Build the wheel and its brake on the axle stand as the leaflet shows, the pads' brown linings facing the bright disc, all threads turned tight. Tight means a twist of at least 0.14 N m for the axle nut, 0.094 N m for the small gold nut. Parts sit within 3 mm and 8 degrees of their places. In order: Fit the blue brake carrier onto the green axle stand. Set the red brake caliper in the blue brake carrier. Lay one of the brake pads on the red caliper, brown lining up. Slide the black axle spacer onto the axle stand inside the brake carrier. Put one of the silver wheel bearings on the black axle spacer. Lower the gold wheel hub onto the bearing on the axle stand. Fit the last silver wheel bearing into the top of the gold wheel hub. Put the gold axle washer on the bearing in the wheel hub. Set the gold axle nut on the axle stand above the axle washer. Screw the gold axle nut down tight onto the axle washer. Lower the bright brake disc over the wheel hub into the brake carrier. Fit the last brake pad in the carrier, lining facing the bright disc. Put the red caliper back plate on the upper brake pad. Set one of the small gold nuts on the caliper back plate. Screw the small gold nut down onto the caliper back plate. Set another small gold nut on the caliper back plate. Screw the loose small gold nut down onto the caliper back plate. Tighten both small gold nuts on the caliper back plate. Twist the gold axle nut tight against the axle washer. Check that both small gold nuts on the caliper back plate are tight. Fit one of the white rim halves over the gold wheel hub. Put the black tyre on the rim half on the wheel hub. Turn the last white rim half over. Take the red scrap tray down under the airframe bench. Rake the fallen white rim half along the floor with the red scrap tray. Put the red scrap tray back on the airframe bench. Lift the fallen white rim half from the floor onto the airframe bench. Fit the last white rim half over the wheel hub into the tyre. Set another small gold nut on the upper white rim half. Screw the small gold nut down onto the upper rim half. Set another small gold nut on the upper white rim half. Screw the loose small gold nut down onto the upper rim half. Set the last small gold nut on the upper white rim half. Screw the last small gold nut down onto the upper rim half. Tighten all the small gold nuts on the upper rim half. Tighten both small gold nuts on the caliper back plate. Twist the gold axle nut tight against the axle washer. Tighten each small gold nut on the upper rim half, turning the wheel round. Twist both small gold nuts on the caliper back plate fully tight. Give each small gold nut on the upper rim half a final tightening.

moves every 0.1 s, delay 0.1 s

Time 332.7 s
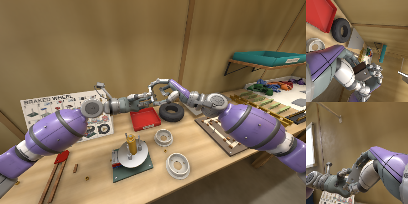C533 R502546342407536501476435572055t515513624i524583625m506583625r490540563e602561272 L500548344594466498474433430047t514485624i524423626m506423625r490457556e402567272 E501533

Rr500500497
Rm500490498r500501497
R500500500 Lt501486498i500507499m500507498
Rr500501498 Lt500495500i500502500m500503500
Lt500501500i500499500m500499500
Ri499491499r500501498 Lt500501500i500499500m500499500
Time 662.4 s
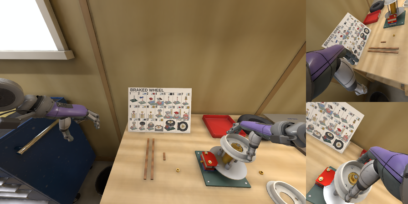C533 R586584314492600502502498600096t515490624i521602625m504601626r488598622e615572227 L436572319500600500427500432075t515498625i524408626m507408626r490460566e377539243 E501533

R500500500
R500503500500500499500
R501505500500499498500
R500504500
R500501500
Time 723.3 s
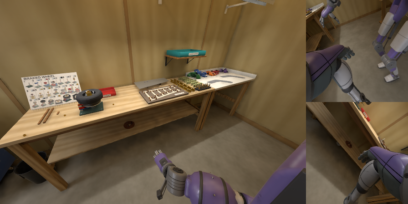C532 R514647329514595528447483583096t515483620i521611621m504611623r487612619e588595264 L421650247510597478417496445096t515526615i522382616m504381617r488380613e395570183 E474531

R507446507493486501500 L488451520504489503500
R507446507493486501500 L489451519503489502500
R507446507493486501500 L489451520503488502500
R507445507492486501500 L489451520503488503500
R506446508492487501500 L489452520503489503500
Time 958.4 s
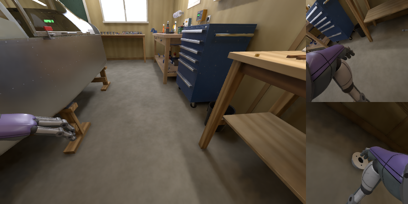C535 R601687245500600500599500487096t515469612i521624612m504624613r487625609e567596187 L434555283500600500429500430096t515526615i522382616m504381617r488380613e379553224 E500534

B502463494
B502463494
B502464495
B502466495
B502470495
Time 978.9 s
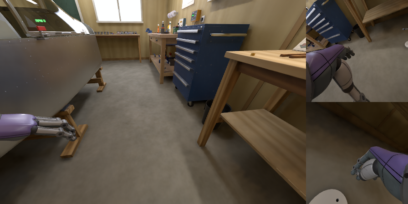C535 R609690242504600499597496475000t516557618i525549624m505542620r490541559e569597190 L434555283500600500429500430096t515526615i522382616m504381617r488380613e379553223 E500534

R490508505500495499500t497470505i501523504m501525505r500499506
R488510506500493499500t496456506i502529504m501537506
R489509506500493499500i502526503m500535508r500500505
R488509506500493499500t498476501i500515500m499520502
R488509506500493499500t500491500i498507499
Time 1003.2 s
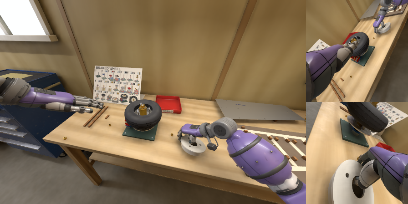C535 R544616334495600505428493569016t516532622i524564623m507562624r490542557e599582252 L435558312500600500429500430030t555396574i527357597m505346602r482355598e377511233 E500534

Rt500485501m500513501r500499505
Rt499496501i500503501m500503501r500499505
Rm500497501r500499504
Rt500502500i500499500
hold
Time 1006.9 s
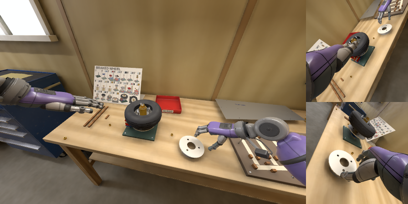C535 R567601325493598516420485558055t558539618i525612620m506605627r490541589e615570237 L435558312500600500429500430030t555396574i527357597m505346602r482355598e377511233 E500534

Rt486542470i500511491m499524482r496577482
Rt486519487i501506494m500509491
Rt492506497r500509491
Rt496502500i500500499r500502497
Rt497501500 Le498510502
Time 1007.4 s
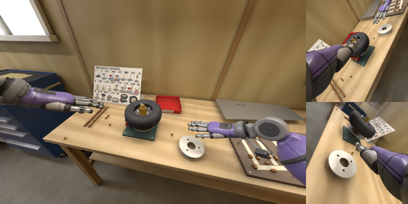C535 R567601325493598516420485558029t558603574i527641600m505653602r483644599e615570237 L435558312500600500429500430030t555396574i527357597m505346602r482355598e377511233 E500534

Ri500499500 Le496518502
Ri500504495 Le497519504
Le498516504
hold
Le498510501
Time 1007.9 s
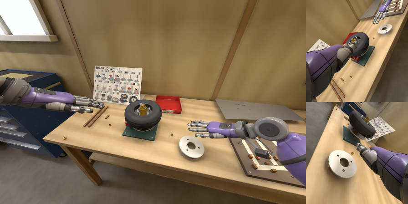C535 R567601325493598516420485558027t555604574i526640602m505653602r482645597e615570237 L435558312500600500429500430030t555396574i527357597m505346602r482355598e376518235 E500534

hold
Le499508503
hold
Le499507502
hold
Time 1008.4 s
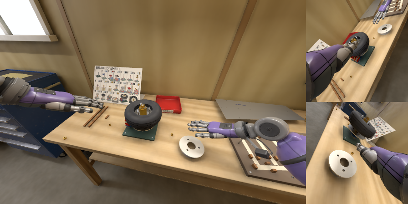C535 R567601325493598516420485558028t555604574i526640601m505653602r482645597e615569237 L435558311500600500429500430030t555396574i527357597m505346602r482355598e376522235 E500534

Le499504502
hold
Re499500500 Le500506502
hold
hold
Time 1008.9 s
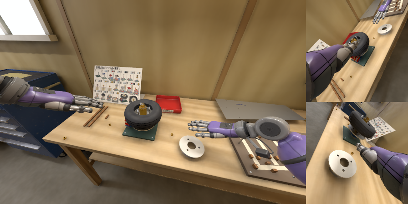C535 R567601325493598516420485558028t555604574i526640601m505653602r482645597e615569237 L435557312500600500429500430030t555396574i527357597m505346602r482355598e376524236 E500534

Re499500500 Le500505501
hold
hold
hold
hold
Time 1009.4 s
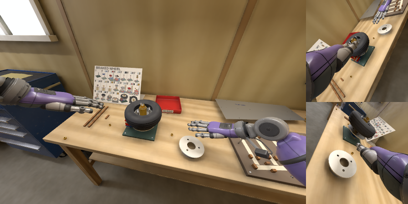C535 R567601325493598516420485558028t555604574i526640601m505653602r482645597e615570237 L435558312500600500429500430030t555396574i527357597m505346602r482355598e376526237 E500534

hold
L499500500
L497501500500499500500
L495501499500498501500
L493502498500498501500
L491502498501497502500
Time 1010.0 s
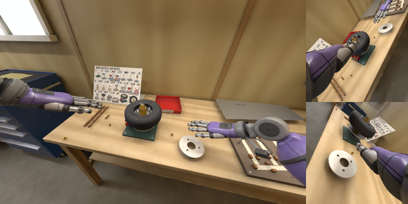C535 R567601325493598516420485558028t555604574i526640601m505653602r482645597e615570237 L433558311499600500430499428030t555396574i527357597m505346602r482355598e376526236 E500534

L488503498501496502500
L487504497501496502500
L486505497501496501500
L485506496501495501500
L485507495500494500500
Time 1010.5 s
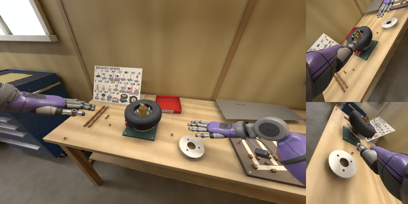C535 R567601325493598516420485558028t555604574i526640601m505653602r482645597e615570237 L427560310497600501435499424030t555396574i527357597m505346602r482355598e375528231 E500534

Re500500500 L486509495500495500500e500512487
L487511495501495499500e501516487
L490512496502495499500e501520487
L493514496501495498500e502521490
L497514497501496497500e503523493
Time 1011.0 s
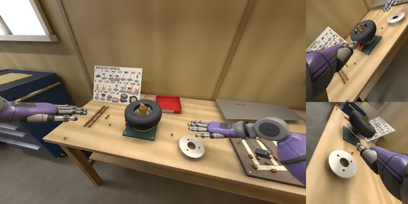C535 R567601325493598516420485558028t555604574i526640601m505653602r482645597e615570237 L420565308498600503443501418030t555396574i527357597m505346602r482355598e375534224 E500534

L502514499501498496500e503526494
L508516500501499495500e505527500
L514515502502500494500e506529502
L520514504502502494500e507530507
L526512506503504494500e509530512
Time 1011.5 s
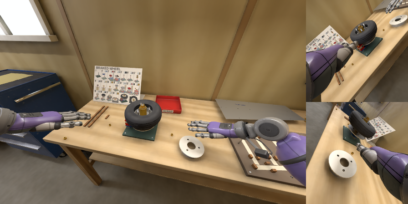C535 R567601325493598516420485558028t555604574i526640601m505653602r482645597e615570237 L424573308506600505446508416030t555396574i527357597m505346602r482355598e377548222 E500534

L531510508503505494500e510530517
L535507509503506495500e511527521
L541505510504508495500e513526525
L544500510505510495500e514522528
L546498508505511496500e514519530
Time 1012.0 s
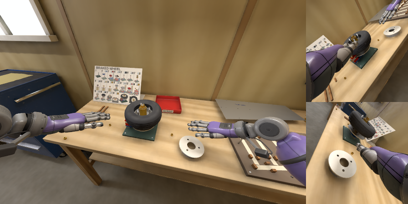C535 R567601325493598516420485558028t555604574i526640601m505653602r482645597e615570237 L443577312516598509438518424030t555396574i527357597m505346602r482355598e382562231 E500534

L547496507505511498500
L547493505506511499500
L545491503506512499500e515507532
L543491501506512500500e514502531
L541491500507512501500e513499531
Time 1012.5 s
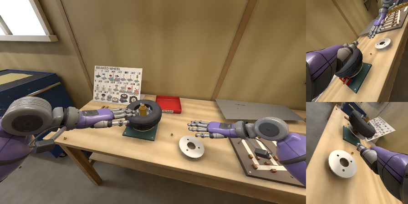C535 R567601325493598516420485558028t555604574i526640601m505653602r482645597e615570237 L467574315521597515424526441030t555396574i527357597m505346602r482355598e390569248 E500534

L538491498506511501500e513498529
L535491496506510502500e513495527
L531491496506509502500e512493524
L526493495505509502500e510493521
L522495495504508503500e509493519
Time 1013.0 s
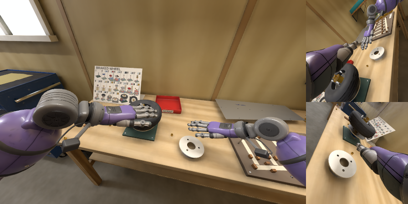C535 R567601325493598516420485558028t555604574i526640601m505653602r482645597e615570237 L485569314521596521413528459030t555396574i527357597m505346602r482355598e397567263 E500534

L518496496504506503500e507493515
L514496497504504502500e506494511
L510498497502503501500e504496508
L506499498501502501500
hold
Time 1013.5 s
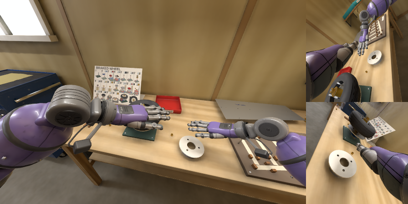C535 R567602325493598516420485558028t555604574i526640601m505653602r482645597e615570237 L493568312518595525409526468030t555396574i527357597m505346602r482355598e401564271 E500534

hold
hold
R511507493499500503500 L503512502
R522515485498501505500 L506525505
R529520480497502507500 L509534507500501500500
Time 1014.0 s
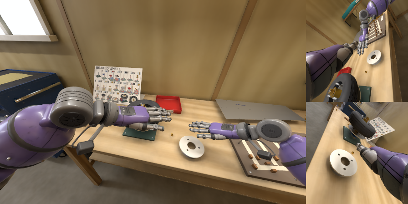C535 R570603323490598515421483558028t555604574i526641601m505653602r482645597e616570236 L494571313518595525409526469030t555396574i527357597m505346602r482355598e401564271 E500534

R529519479498502507500 L509535507
R530520479497502507500 L509536507
R529520480497502506500 L509535507
R527519482497502506500 L509535507
R525517483497502505500 L509536508
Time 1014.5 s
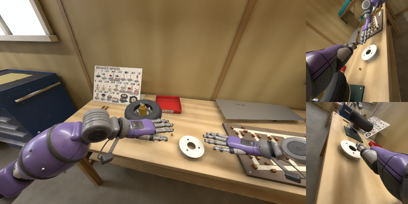C535 R584613312479597512425476562028t555604574i526641601m505653602r482645597e617569222 L499589316519595525408526469030t555396574i527357597m504346602r482355598e405573268 E500534

R515509490499501503500 L509535507
R505504496 L509536507
L508536507
L508535507501500499500
R500499500 L508532507
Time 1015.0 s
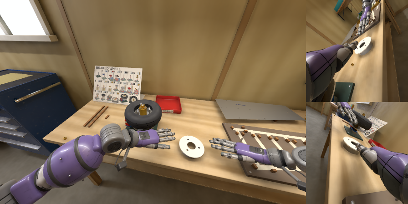C535 R589617309475596511427474563028t555604574i526641601m505653602r482645597e615571218 L503608320519595525408526470030t555396574i527357597m505346602r482355598e410581264 E500534

L507528506
L505518504
hold
hold
hold
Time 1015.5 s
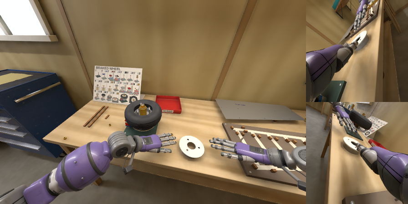C535 R589617309475596511427474563028t555604574i526641601m505653602r482645597e615571218 L506617322519595525409527470030t555396574i527357597m505346602r482355598e413585263 E500534

R500501501 L500501500
R499503501 L501502500
R498505500 L502504500
R498506500 L502506500
R497508500 L503508499
R496509500 L504509499
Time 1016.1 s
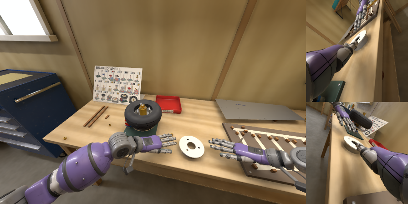C535 R588618309475596511427474563028t555604574i526641601m505653602r482645597e615572218 L507619322519595526409527470030t555396574i527357597m505346602r482355598e414586263 E500534

R496510500 L504510500
R496511501 L504510500
R495511501 L504511500
R495510501 L505511499
R495509500 L505510499
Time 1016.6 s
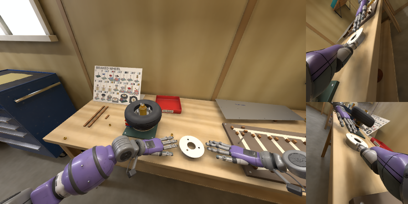C535 R586623309475596511427474563028t555604574i526641601m505653602r482645597e613575219 L509624322519595525409527470030t555396574i527357597m505346602r482355598e416588262 E500534

R495508500 L506508499
R495506500 L506505500
R494504500 L506504500
R495502501 L505502500
R495501501 L505501499
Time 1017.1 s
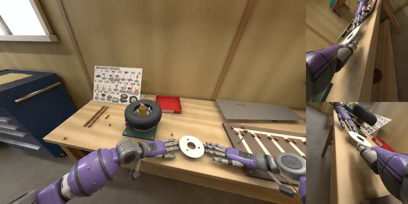C535 R584627309475596511427474563028t555604574i526641601m505653602r482645597e612577219 L512628322519595525409527470030t555396574i527357597m505346602r482355598e419589261 E500534

R496500501 L504500499
R496500500 L503500499
L502500500
R499500500
hold
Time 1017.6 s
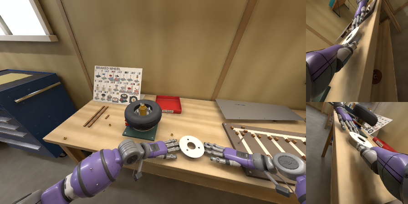C535 R582627309475596511427474563028t555604574i526641601m505653602r482645597e611577219 L513628321519595525409527470030t555396574i527357597m505346602r482355598e421590262 E500534

Ri501503496
Ri501504495
Ri501504494
Ri501504494
Ri501504494 L501499500
R499499500i502504494 Li501500500
R499497500i502504493 L501497500
R499496500i502504493 L500496500
R500495500i502504492 L500494500i501499499
R500494500i502504491 L501494500
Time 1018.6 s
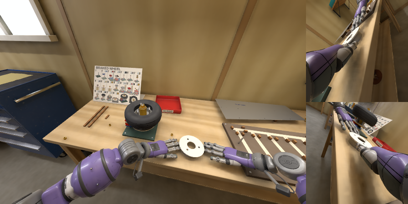C535 R581627310475596511427474564029t555604574i526642599m505653602r482645597e611577219 L513627322519595525409527470029t555396574i526358598m504347603r482355598e421590262 E500534

R499493500i502502494 L501493500i501498498
R499493500i503502495 L501493499
R500493499i503503496 L500493499m501498497
R500494499 L501493499i501498498
R499495500i502502498 L501494500i501499498m501497497
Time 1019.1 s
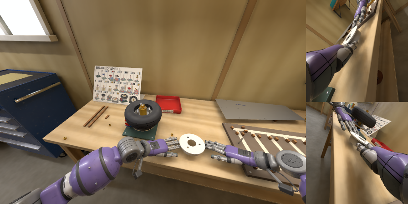C535 R582623310475596511427474564030t555604574i527644592m505653602r482645597e612575219 L513624321519595525409527469029t555396574i527356597m504348603r482355598e420589262 E500534

R499496500i502502499 L501496500i501500499m501498499
R499497500i502501500 L501497499m501498498
R499498500 L501498499i502499498m501497496
Ri502501500 Li501499499m501498497
Ri502501500 Li501498498m501496495
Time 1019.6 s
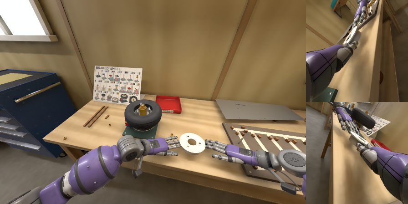C535 R582621310475596511427474564030t555604574i527645593m505653602r482645597e613575218 L513622321519595525409527469028t555396574i527357597m504348604r482355598e420589263 E500534

Ri502501500
Li501499499m501496494
Ri502501500 Li501498498m501496494
Ri502500500
Ri502500500 Lm501496493
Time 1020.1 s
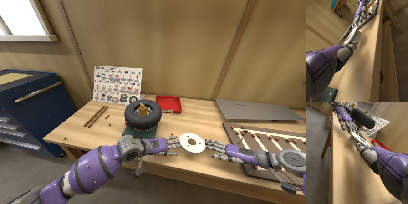C535 R582621310475596511427474564030t555604574i527644596m505653602r482645597e613575218 L513622322519595525409527469029t555396574i527357597m504348604r482355598e420589263 E500534

R500501501501499499500i502502498 L500500500m501496493
R501501502502497498500i502502498 L500500500500501501500m501496493
R502502503504496497500 L500501501500502501500m501496492
R503503504505496496500i501500500 L501501501m501495492
R503503505506496495500i501499500 L501501501501502500500i500501500m502495491
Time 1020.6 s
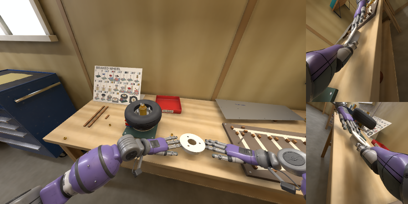C535 R582622310477596513425474561029t555604574i527644597m504653602r482645597e613575219 L513622322519595525408526470030t555396574i527356596m503347602r482355598e420589264 E500534

R503503506507495495500m500501499 L500501501501502501500i499501501m503495491
R503503506507495495500i500501498 L500502501501502501500i499501501m503498495
R503503506507495495500i500503496 L500502501500502501500m503499498
R503503505506495495500m501502498 L500502501500502501500m503499500
R502502505505496496500i500503497 L500501501500502501500m503499500
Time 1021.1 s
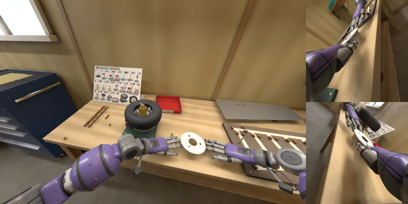C535 R584623314483596523419474552029t555604574i528643597m504653603r482645597e612577220 L513623323519595525407526473031t555396574i527356596m504345596r482355598e420588264 E500534

R502501504505496497500 L500501501501502501500m502499500
R501501503504497498500i499501499 L500501501m502499500
Ri499501499m501502497
R499501501501499499500m502502497 L501500500500501500500
L501500500m502496495
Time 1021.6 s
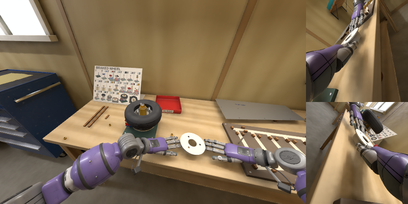C535 R586624316487595528415474546029t555604574i527644596m504653603r482645597e611578221 L513623323518595526407525474030t555396574i527357596m505346600r482355598e420588265 E500534

Lm502496496
Lm502496496
Lm502497497
Lm502499500
Ri499500500m503503497 Lm502499499
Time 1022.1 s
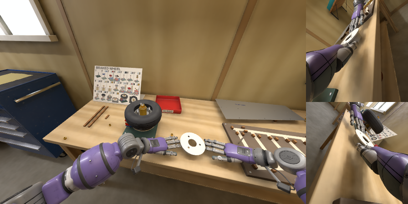C535 R586624316487595529415474545029t555604574i527644596m504652603r482645597e611578221 L513623323519595526407525475030t555396574i527357596m504346601r482355598e420587265 E500534

R500501500 L501501499
R500502500 L501502499499500500500m502502501
R500503501 L502504500m501497495
R501503501500499500500i500499500 L502505500498499499500
R501504501499498500500 L502505500498499499500i500499500m500494492
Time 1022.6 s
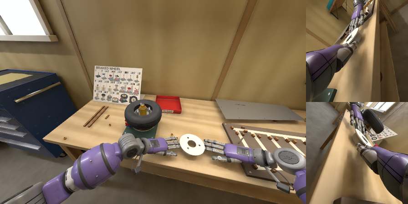C535 R586625316487595529414475545030t555604574i526644596m505653602r482645597e611578222 L513624323519595525407525474027t555396574i527357598m506351607r482355598e420588265 E500534

R501504501 L502505499498499499500m500494492
R501504501m501502497 L502505499498499499500i500499499m500494492
R500504501i501500501 L502505499m500494491
R500504501500499500500 L501504500499499500500i500500499m500495491
Rm500503497 L501503500i500501500m501495491
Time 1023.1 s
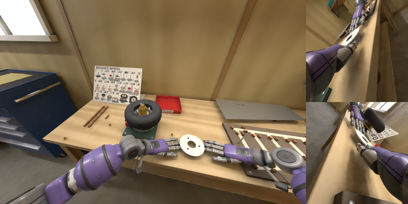C535 R586627317486595528414475544029t555604574i526643596m505653602r482645597e610579223 L514627323520596522408526471028t555396574i526357598m504349605r482355598e422589265 E500534

R500502500 L501502500499500500500m502496492
Li500501500m502495492
Ri500500499m502503496 Li501496495m502497496
Rm502503496 Lm503498498
Lm503499499
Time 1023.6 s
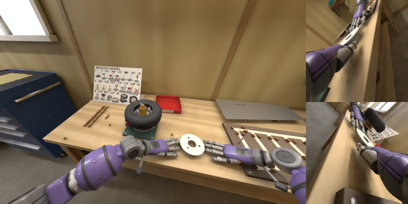C535 R587628317486595528414474544030t555604574i527643597m503654601r482645597e610579224 L514628323520596521408526470028t555396574i526361603m503345597r482355598e422589264 E500534

Ri500501500m502502497 Lm503499499
Rm503502497 Li500497496m503498499
Rm503501498 Li500501500m503498500
Rm503501499 Li500497496m503498499
R499500501 L501500500m503497497
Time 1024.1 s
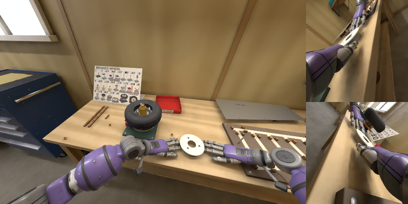C535 R587628317486595528414474544030t555604574i527644597m504654601r482645597e610579224 L514628323520596521408526470028t555396574i527360601m504346601r482355598e422589264 E500534

Rm503501499 Lm503498498
R499500501499499499500 L502500501m504498498
R499500501 Li500501500
R500500501m503501499 L503499501i500497497
R499498501 L503498501
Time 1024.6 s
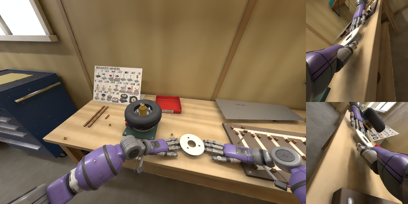C535 R587628317486595527414475544030t555604574i527644597m504654602r482645597e610579225 L515628323520596521408526470028t555396574i526360601m504347602r482355598e422589265 E500534

R499496501 L502496500m504498497
R499494501 L502493500i500500499
R499493500 L501492500i500500499
R499492500i500499500 L501492500i500500499
R499492500i499499500m502503496e505494499 L501492500i501497496
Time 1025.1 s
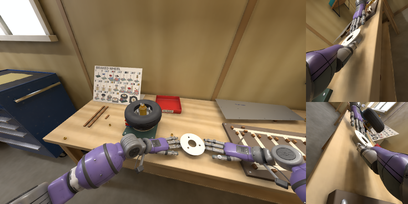C535 R587626318486595527414475544029t555604574i527643597m505652604r482645597e611578225 L515626324520596521408526470027t555396574i526360601m505349604r482355598e423589265 E500534

R499493500i499501498e504494500 L501493500m502496495
R499495500i499501499m502504495e503496500 L501494500
R499496500m502504495 L501495499i500497496m502494493
Rm502504495
Ri500501499 L501498500
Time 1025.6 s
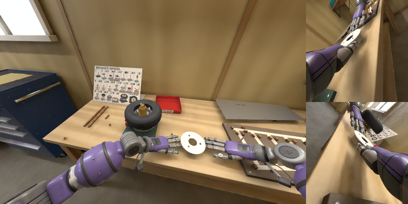C535 R587623318486595527414475544028t555604574i526642598m504652603r482645597e612576225 L515623324520596520408526470027t555396574i527360601m505348603r482355598e422588266 E500534

hold
L501499500
Ri501502498m503503496
Lm503495494
R498499499
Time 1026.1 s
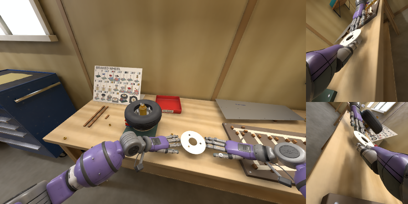C535 R587622318486595527414475544029t555604574i526643597m504653602r482645597e612576225 L515623324520596521408526470028t555396574i526360601m504347602r482355598e422588266 E500534

L501498499
R499498499499499500500m503502497 L501498498499501500500m503495494
R499498500498499500500m503502498 L501497498498500500500
R499497500497499500500 L501496498497500501500
R499497500496498500500m504502498 L502495497497500501500m503496494
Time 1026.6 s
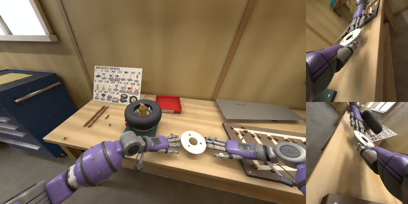C535 R587622318485596526414475544030t555604574i527644596m504653601r482645597e613576225 L515622323520596519408525469028t555396574i526360601m504346601r482355598e422588266 E500534

R499496500496498500500m504503497 L502495497497500501500m503497495
R499496499495498500500i499500500 L501495496496500501500m504496495
R499495499495498500500 L501494496495500501500m504496496
R499495500495498500500m503504495 L502494496495500501500
R498496500496498500500 L502494497496500501500
